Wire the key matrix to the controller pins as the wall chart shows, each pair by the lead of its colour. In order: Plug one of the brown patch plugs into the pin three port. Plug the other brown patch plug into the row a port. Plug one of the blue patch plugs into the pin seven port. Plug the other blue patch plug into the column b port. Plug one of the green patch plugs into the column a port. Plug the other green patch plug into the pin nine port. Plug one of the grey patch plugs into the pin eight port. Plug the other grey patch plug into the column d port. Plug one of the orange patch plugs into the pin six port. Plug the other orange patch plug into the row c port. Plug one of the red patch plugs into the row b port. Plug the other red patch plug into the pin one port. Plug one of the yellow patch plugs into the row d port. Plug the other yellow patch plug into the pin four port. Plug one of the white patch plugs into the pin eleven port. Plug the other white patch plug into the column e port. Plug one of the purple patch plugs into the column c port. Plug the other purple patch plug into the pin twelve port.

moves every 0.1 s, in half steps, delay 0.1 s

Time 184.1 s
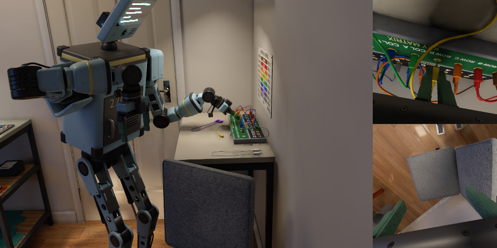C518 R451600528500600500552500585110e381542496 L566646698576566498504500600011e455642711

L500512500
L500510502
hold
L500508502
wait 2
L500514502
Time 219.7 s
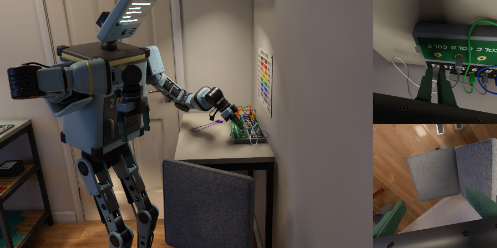C518 R451600528500600500552500586110e381542496 L563643645563575480530500596011e490621720

hold
hold
hold
hold
L500498500
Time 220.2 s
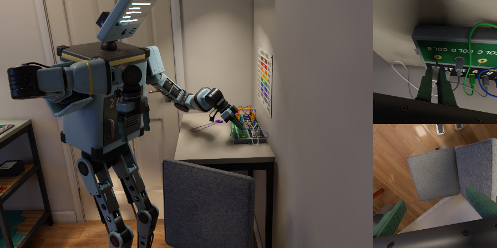C518 R451600528500600500552500585110e381542496 L563643645563575480530500595011e490622720

hold
hold
hold
L500504500
L500508500
L500512500
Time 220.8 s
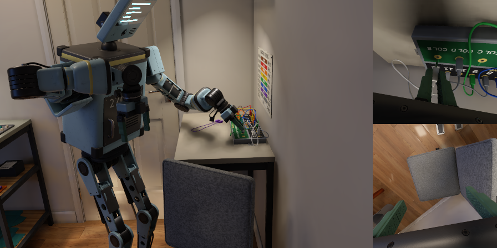C518 R451600528500600500552500586110e381542496 L563643645563575480530500595011e490622720

L500512502
L500512502
L500512500
L500512498
L500512500
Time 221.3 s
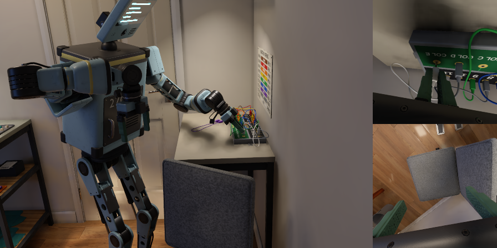C518 R451600528500600500552500586110e381542496 L563646645564574480530500595011e489623720

hold
L502506500
hold
hold
L500510502
L500518502500498502500
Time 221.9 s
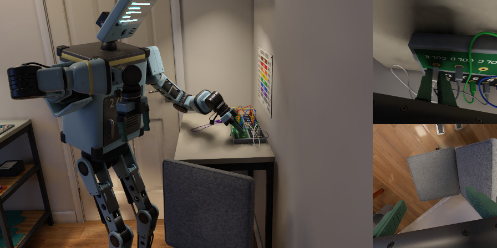C518 R451600528500600500552500586110e381542496 L563647645563575480530500595011e488623720

L500524502
L500530502503500505500
L500534502
L501536504504500507500
L501538504
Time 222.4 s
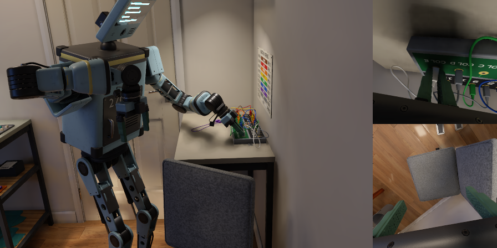C518 R451600528500600500552500586110e381541496 L563649645564574480529500596011e487624720

L500536502
L500528502504500507500
L500518502503500505500
L500508500503500503500
L500498500502500501500
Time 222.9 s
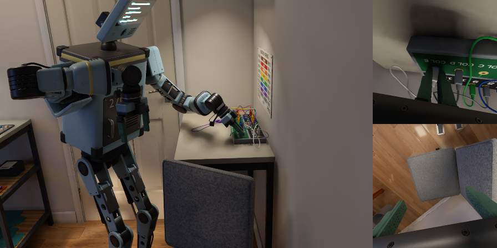C518 R451600528500600500552500586110e381542496 L563649645564574480529500596011e487624720

L500496500
L500496500500500500500
hold
hold
L500500500500500500500
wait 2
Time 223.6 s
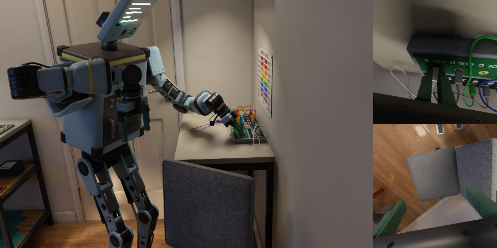C518 R451599528500600500552500586110e381541496 L563649645563575480529500596011e488624720

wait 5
L500500500500500500511
hold
hold
hold
hold
L492490502
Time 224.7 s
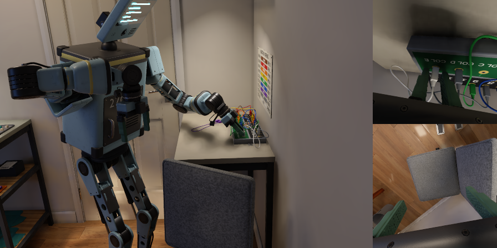C518 R451600528500600500552500586110e381541496 L563649645563575480529500596022e488624720

L483470506
L475448515508504498500
L471434526517512496500
L477428539533522494500
L482430552548532492500
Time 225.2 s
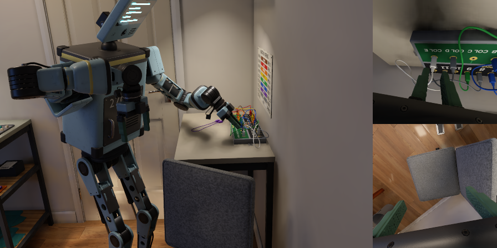C518 R451600528500600500552500586110e381542496 L558638649564575483533494594022e489620724

L487438563556538492500
L487448571558540494500
L486462574559538497500
L484472576560538499500
L480482577561540503500
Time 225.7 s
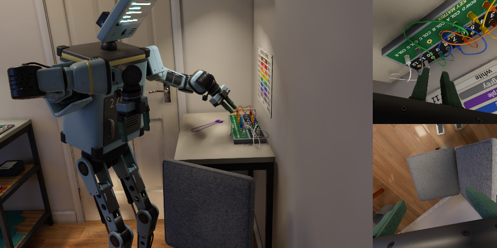C518 R451600528500600500552500586110e381542496 L554623666565576499560449562022e495598738

L475490579559540506500
L470500578560540508500
L468508578558538508500
L466516577556536511500
L462522578557536514500
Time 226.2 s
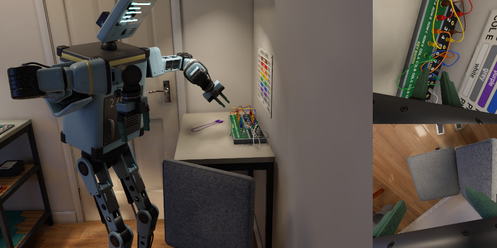C518 R451600528500600500552500585110e381542496 L546621688564575517576435500022e491564751

L459530576558536516500
L459536574556536519500
L458546572552534520500
L458554570553532522500
L465558565549530523500
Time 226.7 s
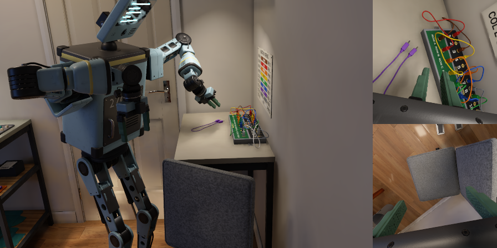C518 R451600528500600500552500585110e381542496 L535630709562571534574463444022e491541748

L475560556542526520500
L488556542533520516500
L499548529519512512500
L504530517509504504500
hold
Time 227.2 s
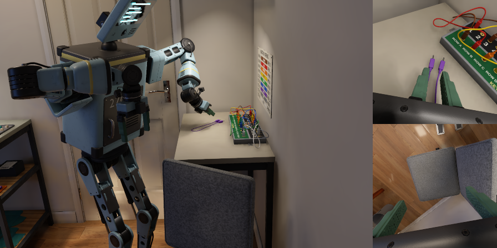C518 R451600528500600500552500586110e381542496 L529645722558567545562499422022e494550748

L500502500500500500500
hold
hold
L508504508
L521512519500502500500
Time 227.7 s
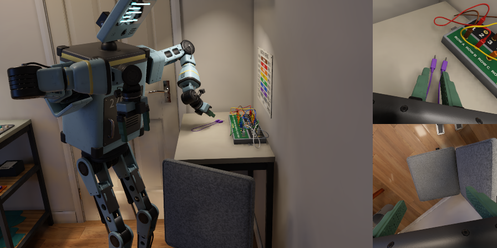C518 R451600528500600500552500585110e381542496 L529647723558567546562500421022e494552749

L530524530
L536534534500502500500
L527528526
L511514512
hold
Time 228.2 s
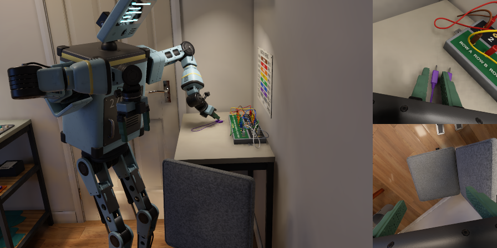C518 R452600528500600500552500586110e381542496 L537654730559567545561500421022e493554749

hold
hold
L500502500
L500506500
L500510500
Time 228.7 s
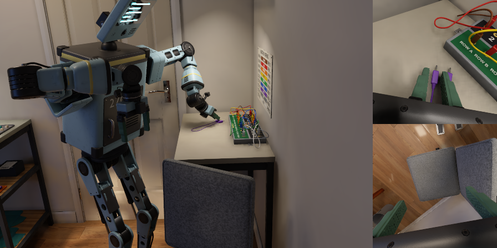C518 R451600528500600500552500585110e381542496 L537654730559567545561500421022e493554749

L500512498
L500512498
L500510500
L500508500
L500506500
